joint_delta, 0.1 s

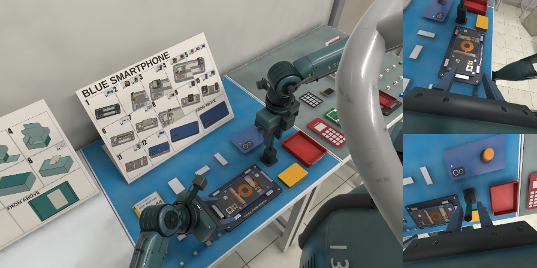R joints 101 71 -121 121 -98 71 -115, 364 -313 904, 1 0 -100, -25 -97 0, 32. L joints 41 24 -67 98 80 -61 -49, 361 -69 854, -18 -70 -69, -97 25 0, 60. Torso joints 426. Base. Camera 151 191 1525, 46 -48 -75, -77 -64 -7

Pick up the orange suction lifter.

R549523540511555572476500 B500500500
